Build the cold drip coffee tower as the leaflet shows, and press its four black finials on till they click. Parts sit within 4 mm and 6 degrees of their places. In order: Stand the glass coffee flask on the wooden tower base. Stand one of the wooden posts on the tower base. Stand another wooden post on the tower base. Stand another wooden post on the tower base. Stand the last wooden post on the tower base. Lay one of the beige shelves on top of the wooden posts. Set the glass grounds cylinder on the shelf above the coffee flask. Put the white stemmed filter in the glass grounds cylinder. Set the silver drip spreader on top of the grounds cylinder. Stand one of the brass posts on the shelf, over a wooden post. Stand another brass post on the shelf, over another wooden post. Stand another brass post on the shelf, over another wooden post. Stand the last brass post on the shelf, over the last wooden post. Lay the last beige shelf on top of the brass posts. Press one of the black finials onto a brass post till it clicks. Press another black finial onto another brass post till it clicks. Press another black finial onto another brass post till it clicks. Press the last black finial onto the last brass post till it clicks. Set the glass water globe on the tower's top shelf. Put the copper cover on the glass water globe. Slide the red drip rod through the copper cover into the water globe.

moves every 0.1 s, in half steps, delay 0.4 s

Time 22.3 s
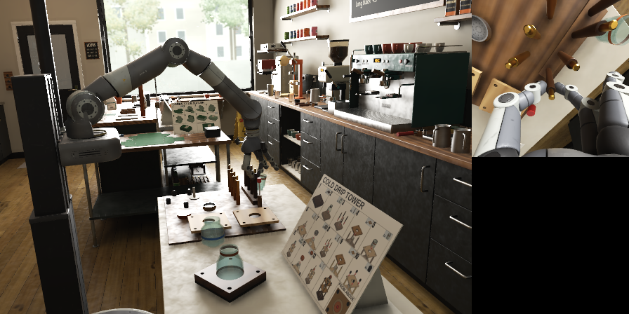C514 R515622670503600503571496570011t500482675i530607671m500516677r470611668e440490646

R499410496
R499398489i500502498r500496502
R497398478
R494406460
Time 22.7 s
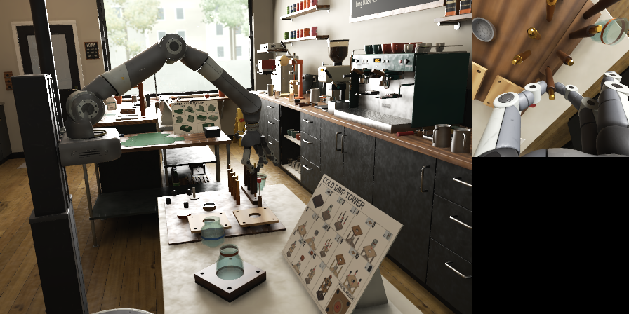C514 R515614670503600503571496570011t500482675i530605672m500516677r470606671e437486646

R491422436r500497501
R491440417
R489462406r500497501
R487482399r500496502
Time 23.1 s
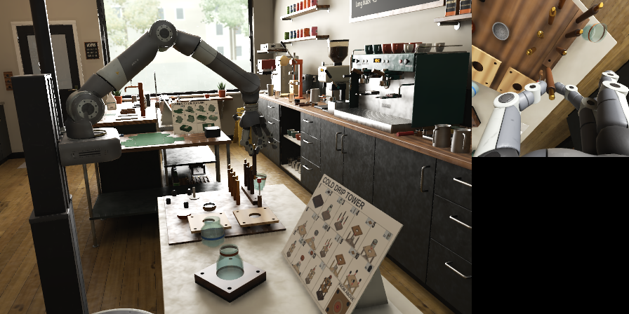C514 R514592666504600503571495570011t500482675i530602674m500516677r470601674e430475642

R486496394
R486502394500500500500
R485504396
R483504396
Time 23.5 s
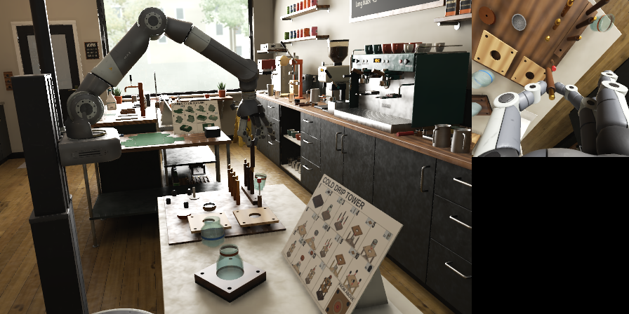C514 R512580648504600503571495570011t500482675i530602674m500516677r470598675e424464633

R484504394
R486504394e498494466
R488504395
R485504396
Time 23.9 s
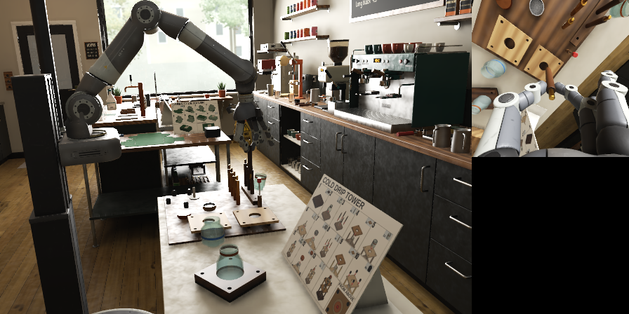C514 R508581624504600504571495570011t500482675i530601674m500516677r470595676e422460623

R485504396
R486504394
R485504396
R485504396
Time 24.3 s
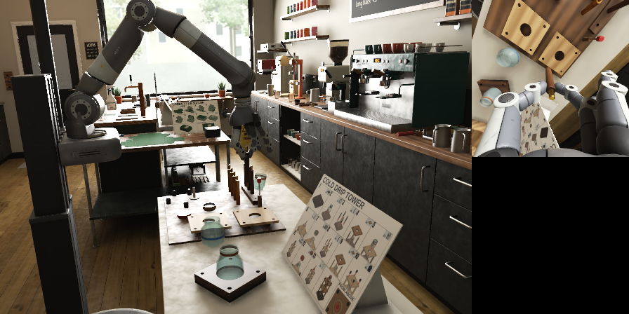C514 R505582601504600504571495570011t500482675i530601674m500516677r470595676e421458614

R485504396
R486504394
R486504394
R483504396
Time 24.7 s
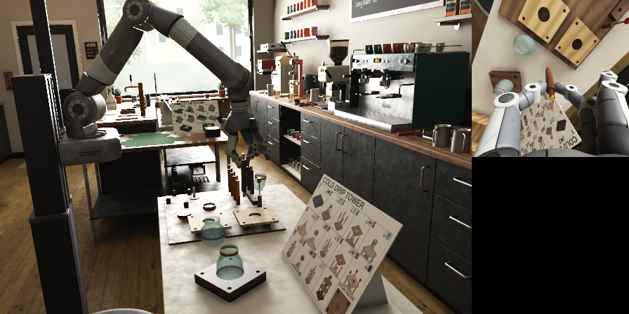C514 R501583578503600504571495570011t500482675i530601674m500516677r470595676e422458604

R485504396501500498500
R485504396
R486504394
R486504394e511526453
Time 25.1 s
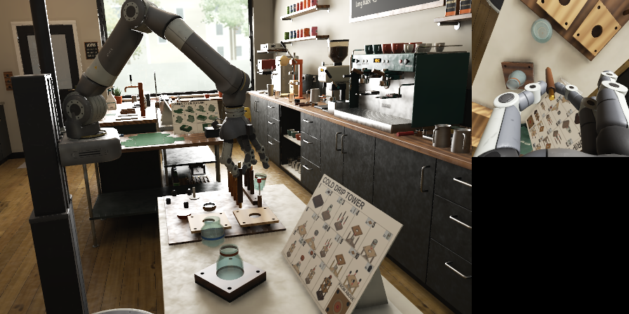C514 R498584554503600504571495570011t500482675i530601674m500516677r470595676e423460594

R485506396
R485508398
R485516398
R487528399
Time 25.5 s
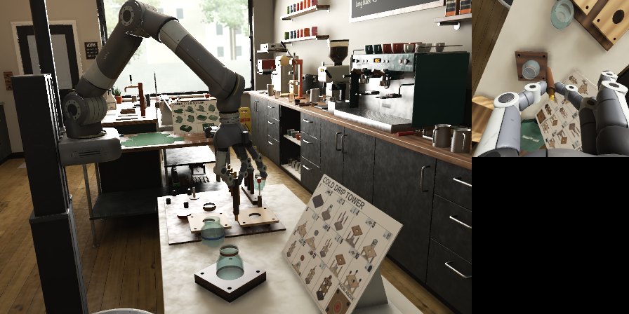C514 R494585531504600504571494570011t500482675i530601674m500516677r470595676e424464582

R487548410
R490566427
R493576451
R498576474
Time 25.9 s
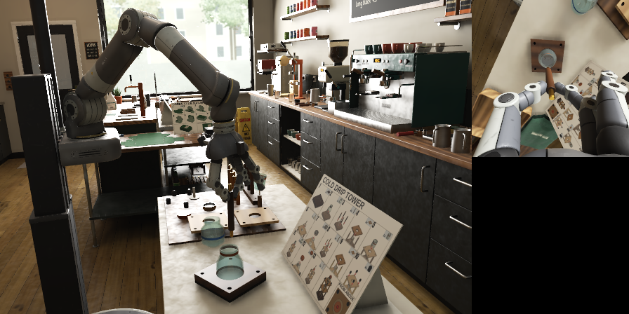C514 R490588508504600505571494570011t500482675i530601674m500516677r470595676e426472570

R499566491
R500552500
R499536502
R499522502
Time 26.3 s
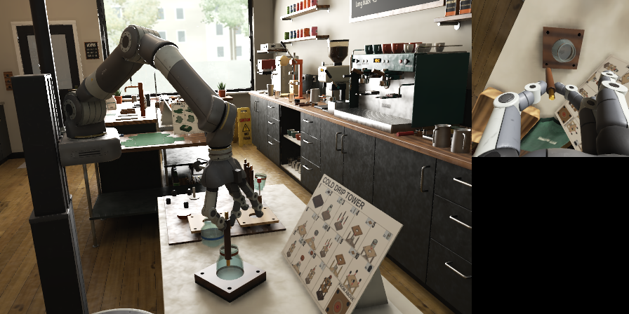C514 R488603494503600505571494570011t500482675i530601674m500516677r470595676e429485558

R499510502
hold
hold
hold
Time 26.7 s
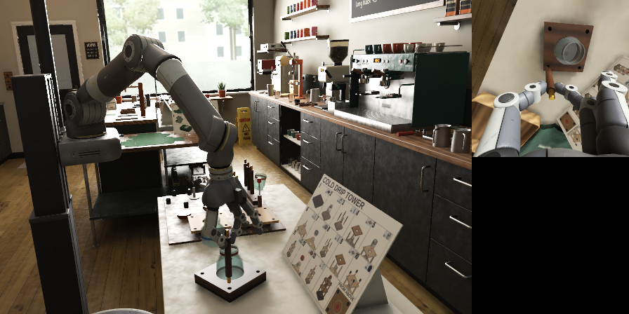C514 R488613493504600504571494570011t500482675i530601674m500516677r470595676e431492554

hold
R500500500
R500504500
R500508500501500498500m500457474
R499508502
R499506502
R499506502502500501500
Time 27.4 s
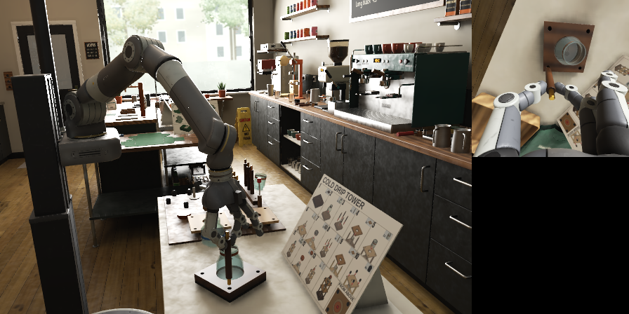C514 R488614493504600504571494570011t500482675i530601674m500516677r470595676e431492554

R500508500
R500508500
R500508500
R499508502
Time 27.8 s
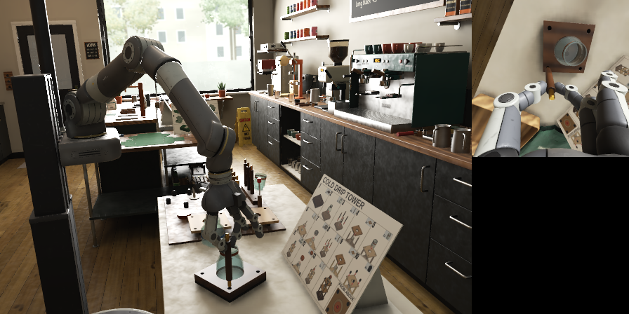C514 R488616493505600504571493570011t500482675i530601674m500516677r470595676e431493554

R500510500
R500510500
R500510500
R499510502
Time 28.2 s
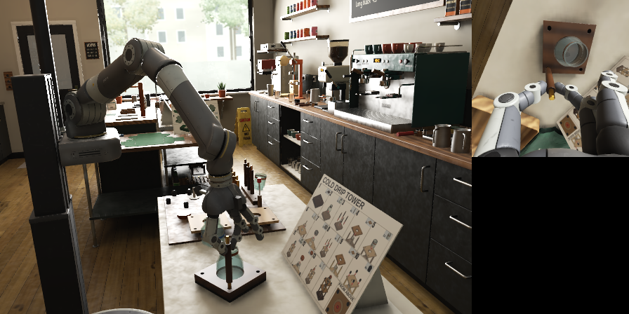C514 R488618493505600505571493570011t500482675i530601674m500516677r470595676e431494553

R500510500
R500508500
R500508500
R500508500
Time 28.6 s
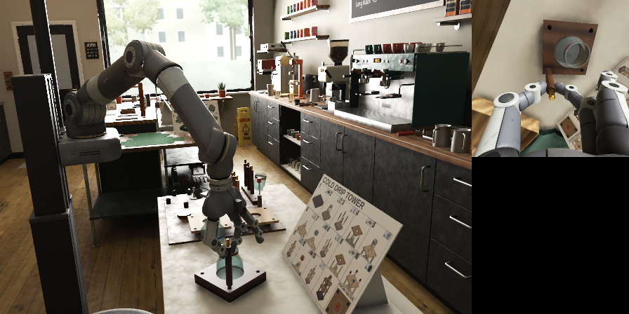C514 R488620493505600505571493570011t500482675i530601674m500516677r470595676e432496552

R500506500
R500500500
hold
hold
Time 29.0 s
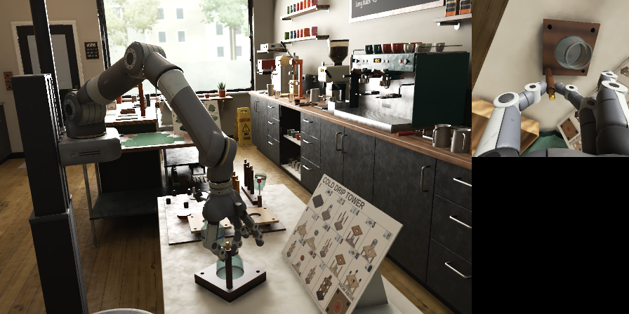C514 R488622493505600505571493570011t500482675i530601674m500516677r470595676e432497552

R499500502
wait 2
Rt500519492i500505497m500468484
R500498500t500506498i500502499m500490497
Rt500499500i500501500m500501500
Rt500498500i500499500m500502500
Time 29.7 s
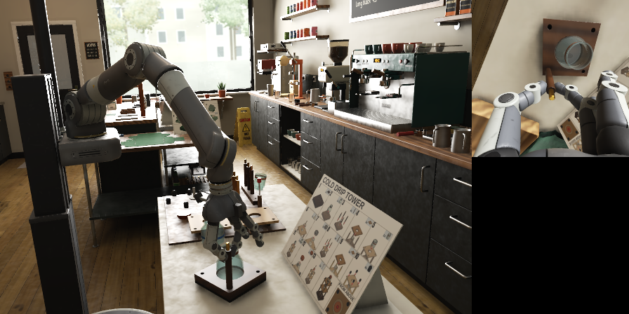C514 R488622493505600505571493570011t500482675i530601674m500516677r470595676e432497552

Rt500497499m500502499
Rt500496500i500499501m500503500r500502499
Rt500489500i500511493m500510500r500515491
Rt500491500i500515490m500509500r500517491
Rt500494500i500515489m500506500r500516490
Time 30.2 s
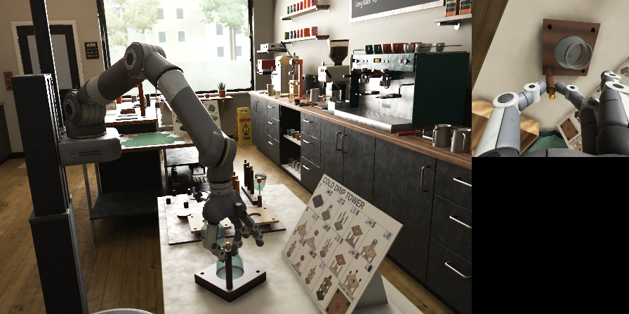C514 R488622493505600505571493570015t500480675i530602674m500519678r470595676e432497552

Ri500511492r500515489
R500492500i500509492r500512491
R500470500i500507494r500509493
R499448504r500504496
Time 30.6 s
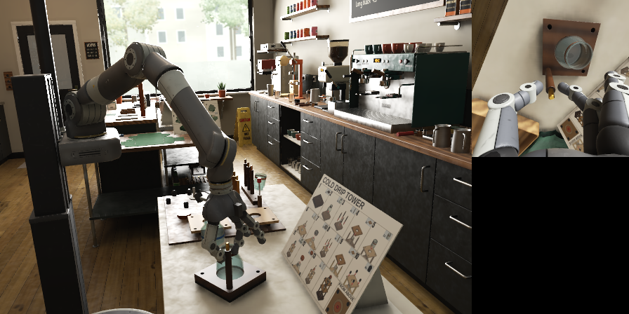C514 R488622493505600505571493570031t500472675i530610669m500526678r470607670e432497552

R500434519
R504432539t500498500m500501500r500501499
R507444568r500505496
R510460592m500501500r500505496
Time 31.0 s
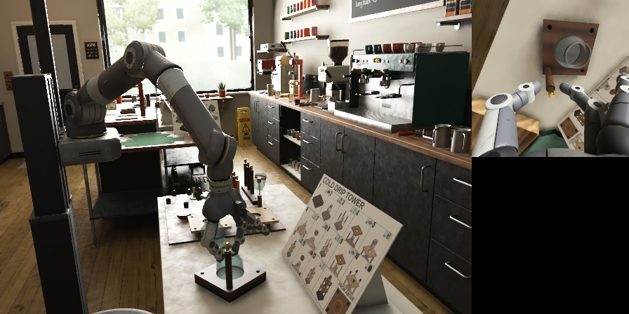C514 R488619493505600505571493570035t500470675i530622659m500528678r470623659e432495552

R512474605
R511484607
R511490607
R513492607499500502500
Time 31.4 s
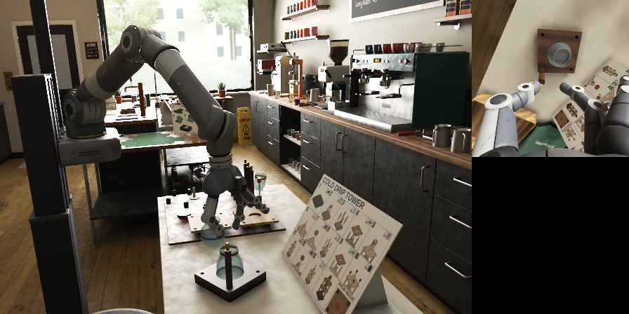C514 R489605502505600505571493570037t500469675i530625657m500529678r470622659e429483560

R513494609
R513494609e500476563
R511494607
R511494607
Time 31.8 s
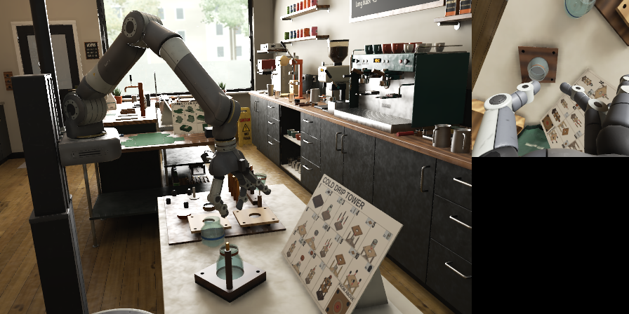C514 R492601525505600505571493570038t500468675i530625657m500529678r470624658e428472573

R511494609
R513492609
R513492609
R511494607
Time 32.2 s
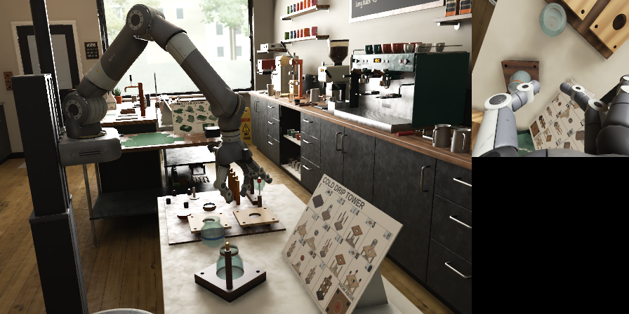C514 R495600550505600504571494570038t500468675i530625657m500529678r470623658e428467587

R511494607499500502500
R513494609
R513494609
R511494607
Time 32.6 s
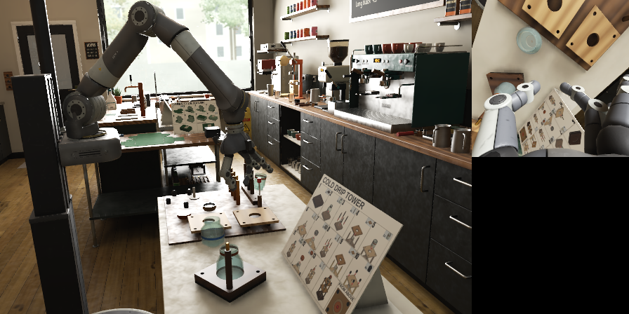C514 R498598574504600504571494570038t500468675i530625657m500529678r470623658e427463599

R511492607
R513492609e496504558
R513494609
R511494609
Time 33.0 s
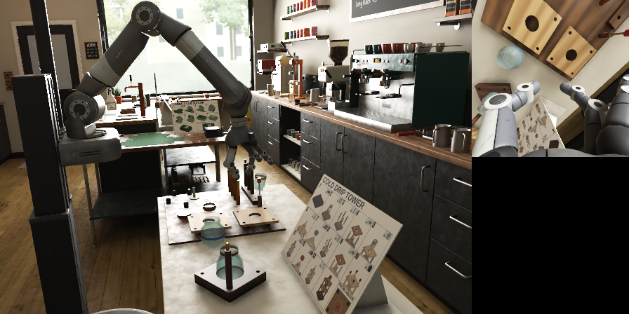C514 R501597598504600504571495570038t500468675i530625657m500529678r470623658e427462611

R512494605
R511494607
R513494607
R511494609500500500500
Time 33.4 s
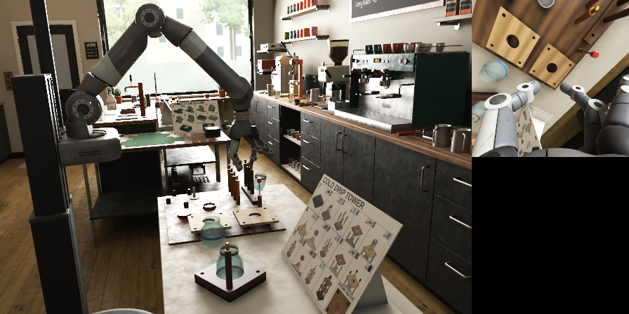C514 R504596622504600504571495570038t500468675i530625657m500529678r470623658e426463623

R511494607
R513496607
R511504607
R511516602500498500500
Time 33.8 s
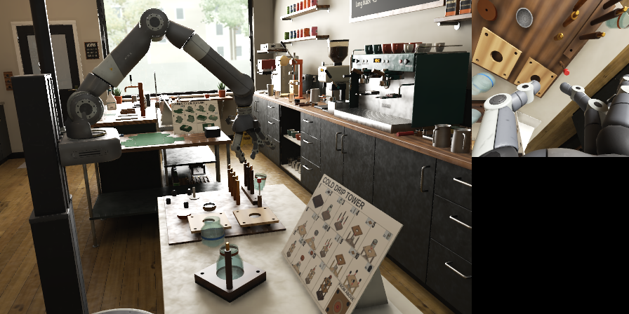C514 R507594646503600504571495570038t500468675i530625657m500529678r470623658e426466633

R511532583
R507546561
R502550532
R501546511
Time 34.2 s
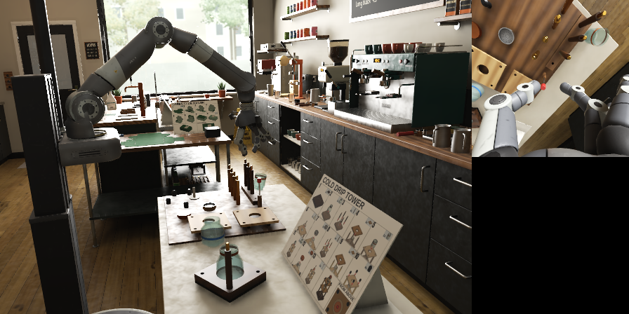C514 R510594670503600503572496570038t500468675i530625657m500529678r470623658e427473644

R501534503
R500522500
hold
R499502497
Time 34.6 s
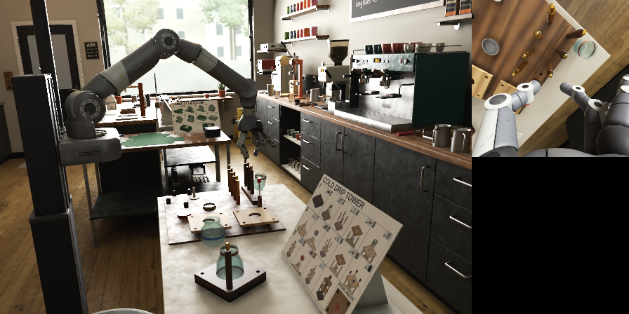C514 R512603684503600502571497570038t500468675i530625657m500529678r470623658e431482652

hold
hold
hold
R501524498
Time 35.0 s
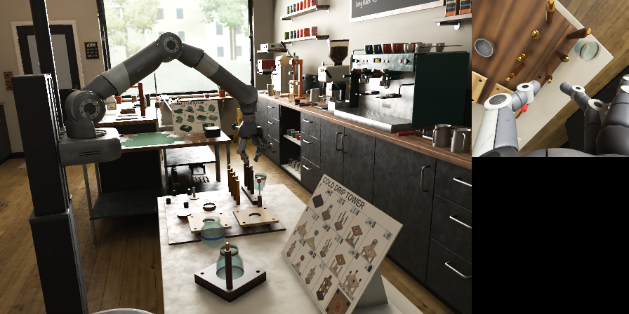C514 R512608685503600503571496570038t500468675i530625657m500529678r470623658e433485653

R501546498
R500554500
R500548500t500503500m500496500e510528514
R499536497t500504500m500495500
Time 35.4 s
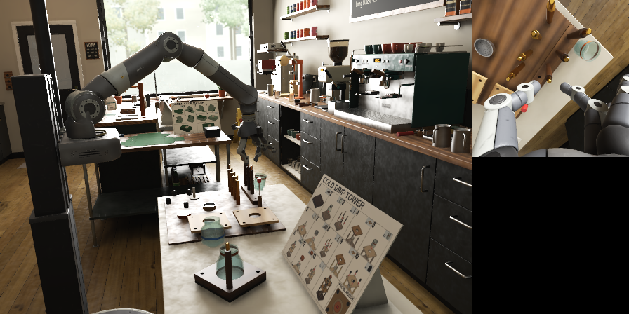C514 R512609684503600503571495570038t500468675i530625657m500529678r470623658e433485653

R498524499
R500512500t500504500m500495500
Rt500504500m500495500
Rm500495500
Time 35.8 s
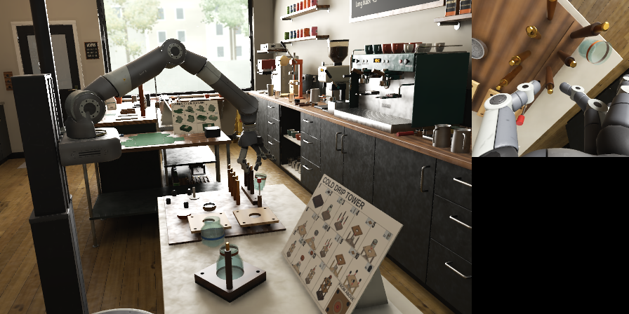C514 R512620684503600503571496570035t500469675i530625657m500527678r470623658e436491655

Rt500504500m500495500
Rm500495500
Rt500504501m500495500
Rt500504501m500495500
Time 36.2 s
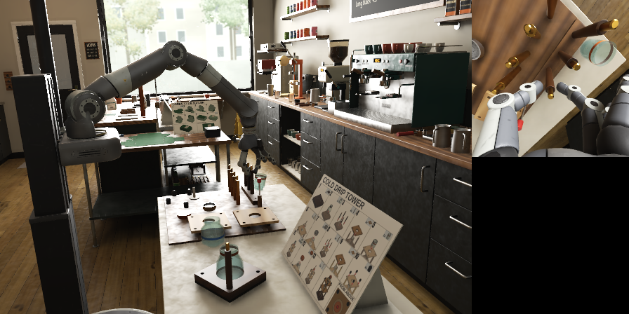C514 R512622684503600503571496570026t500473675i530625657m500522678r470623658e436493655

Rt500499500m500499500
Rt500509496i500497503m500484493r500499500
Rt500520491i500493506m500468483r500496503
Rt500529486i500493506m500459474r500493506
Ri500492506m500460475r500494505
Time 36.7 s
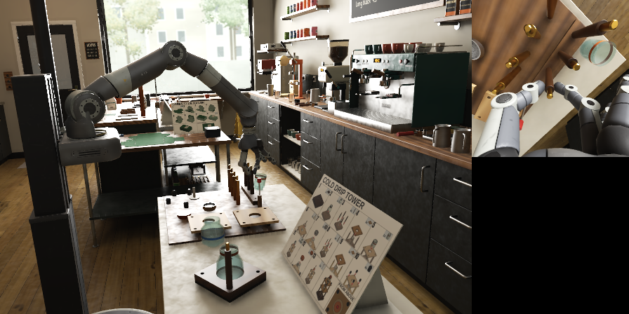C514 R512622684503600503571495570015t500478676i530625657m500516679r470623658e436493655

R500498500i500492506m500460475r500495504
R500484500i500492506r500495503
R499468497i500492505r500496503
R496448492i500492505r500497502
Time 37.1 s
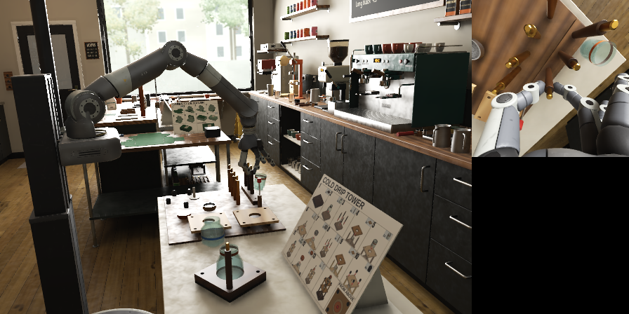C514 R512622684503600503571496570011t500480675i530618663m500514677r470615665e436493655

R495434482i500494504r500495503
R490432453i500493504r500498501
R482442425i500496502r500498501
R478456407r500497502
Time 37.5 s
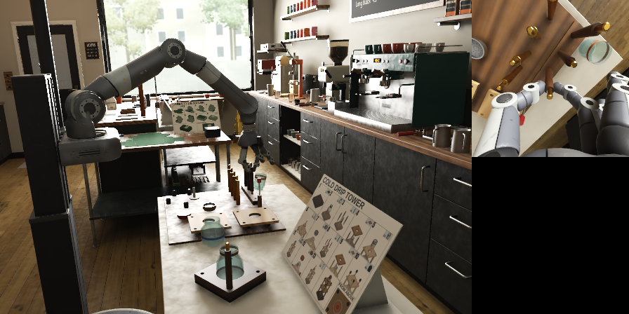C514 R512617684503600503571495570011t500480675i530608670m500514677r470610669e435490655

R476468400i500498501r500496502
R475476395i500497501
R475482395
R473484395i500497501r500497501
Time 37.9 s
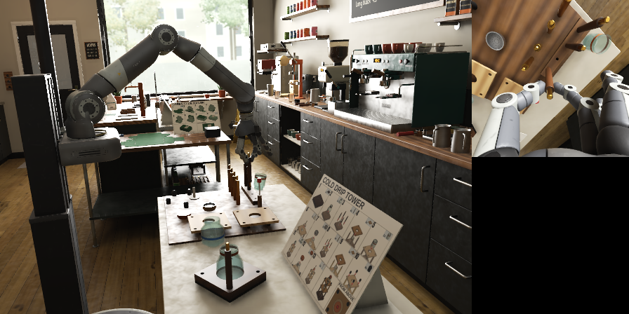C514 R509604672504600504571495570011t500480675i530601674m500514677r470606671e430478648

R475484395i500496501r500496502
R475484395
R476486393r500496502
R473488395
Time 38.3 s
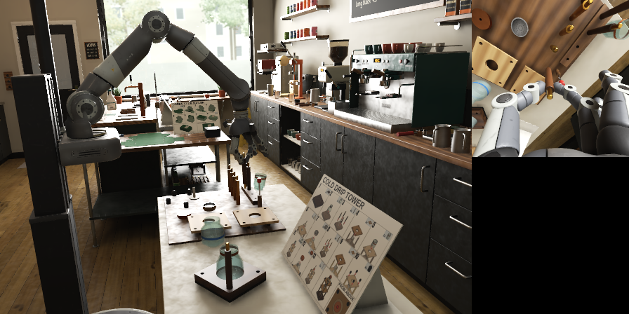C514 R504599651504600504571495570011t500480675i530598675m500514677r470602673e426467636

R473488395e485482462
R475490395497502501500e488486465
R475492395
R474494393499500502500
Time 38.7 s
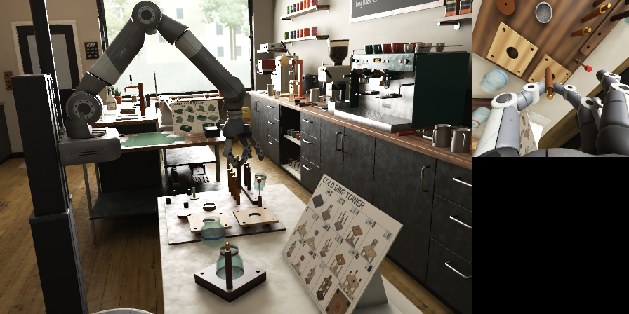C514 R497596625504600504571495570011t500480675i530594676m500514677r470597676e422460624

R474496393
R475498395
R475498395
R473500395
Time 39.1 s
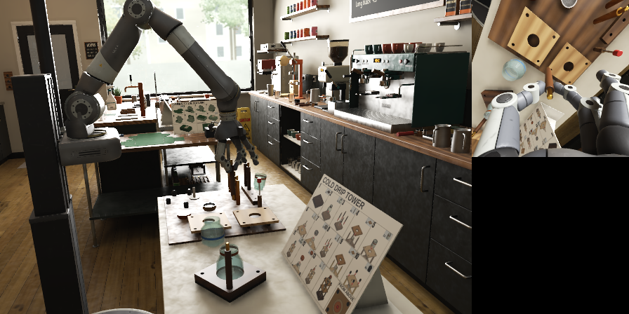C514 R491594602503600503571496570011t500480675i530594676m500514677r470596676e419456614

R474502393497500501500
R476504393
R475504395
R473506395
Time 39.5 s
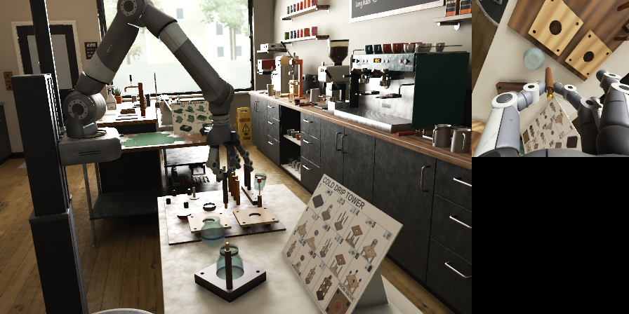C514 R485593578503600503571496570011t500480675i530594676m500514677r470596676e417455603

R473506395
R473508395
R475510395e509522453
R475518395
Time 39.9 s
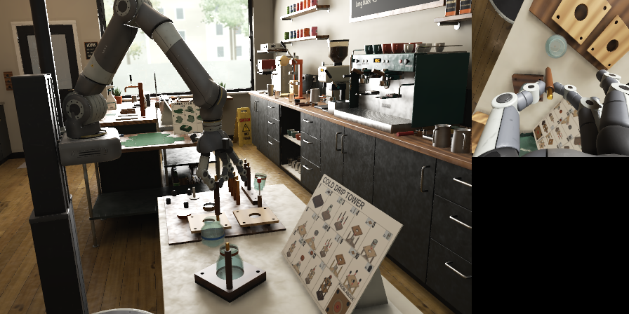C514 R479594554502600503571497570011t500480675i530594676m500514677r470596676e417456593

R475528402
R479544417
R486556441
R493556470
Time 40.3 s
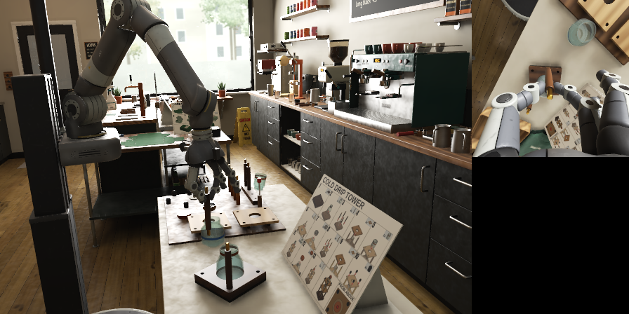C514 R473596531502600503571497570011t500480675i530594676m500514677r470596676e418460581

R499550491
R499536502
R499522502
R500512500
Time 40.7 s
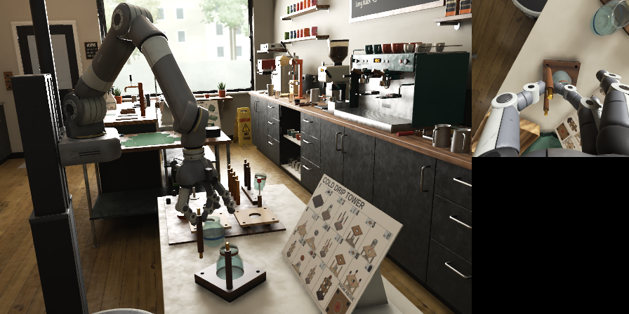C514 R468607515502600503571497570011t500480675i530594676m500514677r470596676e422468569

hold
hold
hold
hold
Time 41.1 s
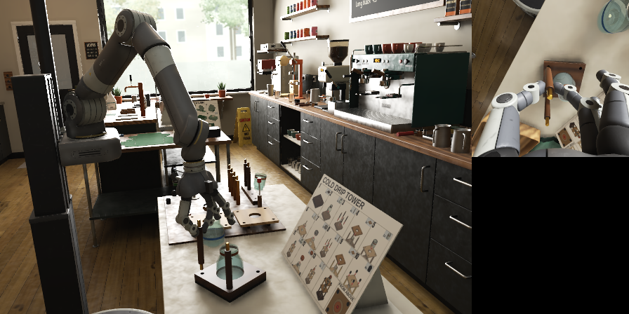C514 R468614514502600502571497570011t500480675i530594676m500514677r470596676e424473566

R500502500
R500506500
R500508500501500498500
R500508500
R500510500503500499500
R502510501
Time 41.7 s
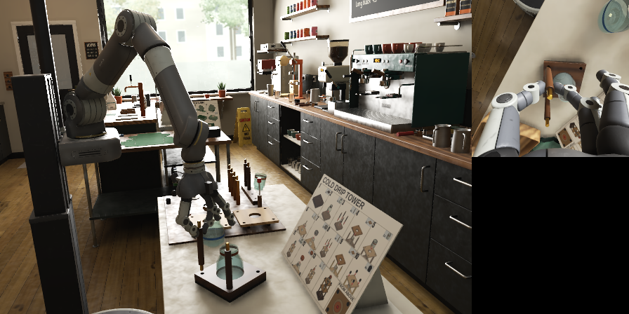C514 R468614514502600502571497570011t500480675i530594676m500514677r470596676e424473565

R500510500
R500508500
R499508502
R500508500
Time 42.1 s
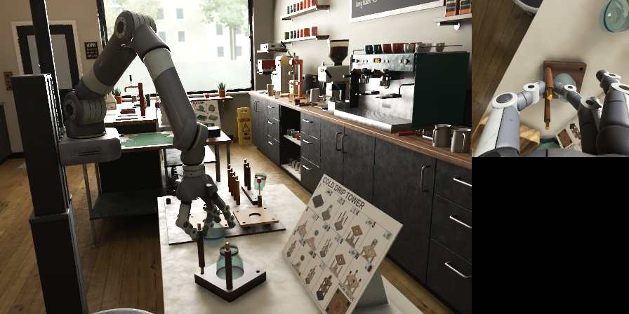C514 R468616514503600503571495570011t500480675i530594676m500514677r470596676e424474564

R500510500
R500510500
R500510500
R500510500
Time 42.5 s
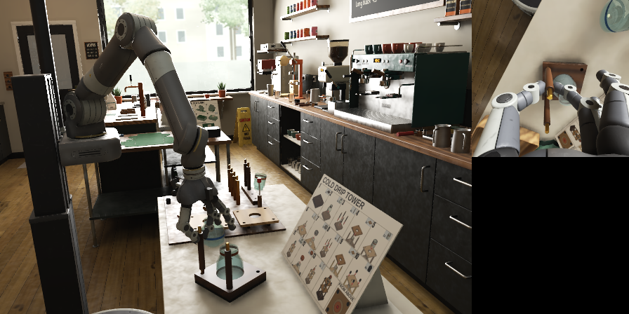C514 R468619514503600504571495570011t500480675i530594676m500514677r470596676e425475563

R500510500
R500508500
R500506500
hold
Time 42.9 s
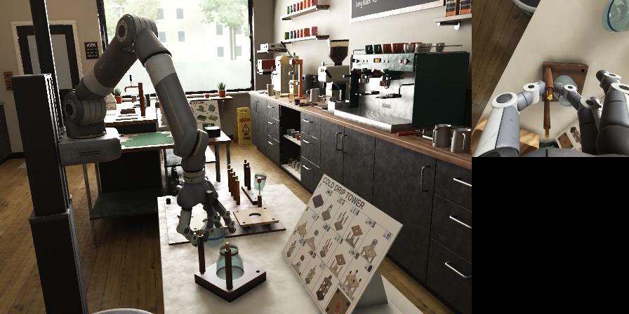C514 R468621514503600504571495570011t500480675i530594676m500514677r470596676e426477562

R500500500
hold
hold
hold
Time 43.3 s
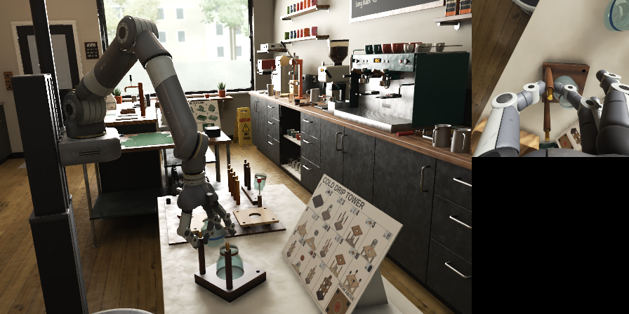C514 R469622514503600503571495570011t500480675i530594676m500514677r470596676e426478562

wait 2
R499500502t500525488m500463479r500499500
R499498502t500512496m500482493
Rt500499500m500500501r500501500
Rt500498500m500501500r500501500
Rt500497499m500502499
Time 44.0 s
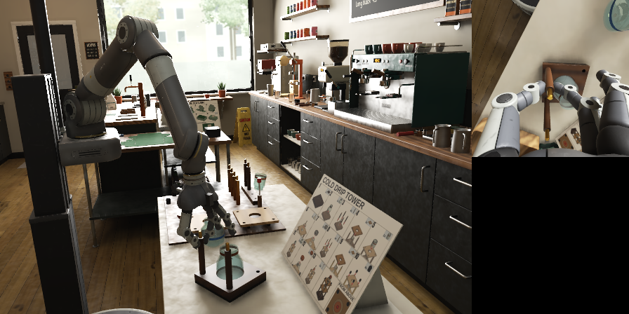C514 R469622514503600504571495570011t500480675i530594676m500514677r470596676e426478562

Rt500497500m500503499
Rt500491500i500512495m500512499r500510494
Rt500491501i500520489m500512501r500516490
Rt500495501r500516490
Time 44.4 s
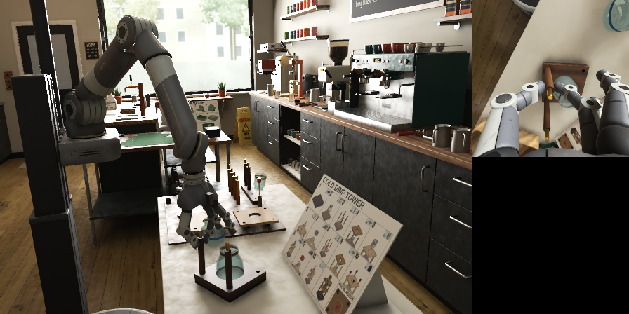C514 R468622514503600504571495570016t500477675i530594676m500516678r470596676e426477562

R500494500i500516489m500503501r500515489
R500474500i500512491m500501500r500512492
R499450504i500509493r500509493
R501436515i500505496r500506495
